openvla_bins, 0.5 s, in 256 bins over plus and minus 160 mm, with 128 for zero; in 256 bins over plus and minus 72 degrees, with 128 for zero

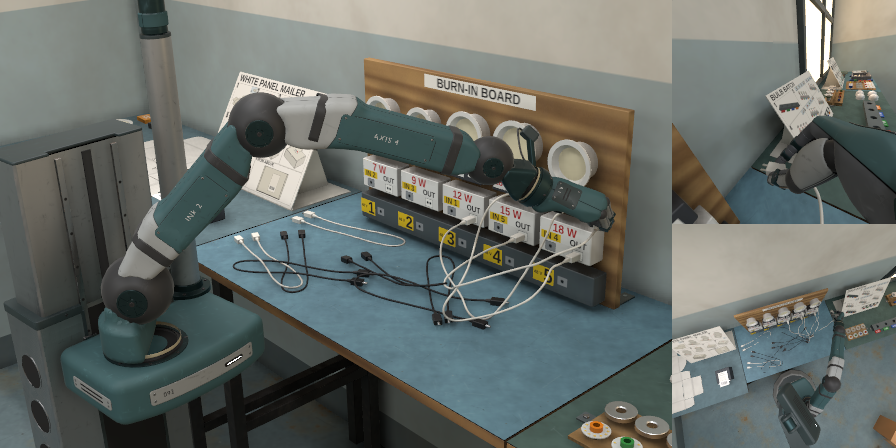R 435 -2 1475, 52 40 76, 74 24 -63, 3, tips 15 33 126, 16 58 126, 7 45 63. Base. Camera 802, -5 -92 -38

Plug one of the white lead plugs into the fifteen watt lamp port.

128 128 128 128 128 128 0 128 128 128 128 128 128 128 128 128 68 128 128
